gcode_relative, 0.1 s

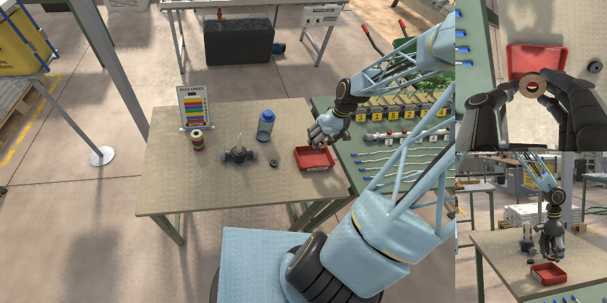R 594 -168 118, 0 0 -100, -18 98 0, 50, tips 0 -35 176, 30 24 177, 0 39 178, -30 25 177. Camera 12 209 828, 58 4 -82, 7 -100 0

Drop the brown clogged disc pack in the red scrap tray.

G91 G1 X-4.1 Y-0.1 Z-10.4 A0.0 B0.2 C-0.3 S35.7
